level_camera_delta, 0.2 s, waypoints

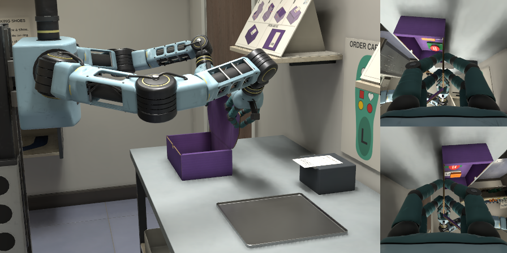R 128 342 1443, -20 76 61, -97 -7 -23, 0, tips 19 -6 131, 19 8 131, -19 7 131, -19 -7 131. L 57 343 1749, 9 76 -64, 97 8 23, 0, tips 19 6 131, 19 -8 131, -19 -7 131, -19 6 131. Base. Camera 1326, -1 24 97, 100 3 0

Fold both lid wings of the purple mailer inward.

R500500500500500500501t500512494i500480489m500483491r500517491 L500500500t500488494i500518490m500520489r500480489
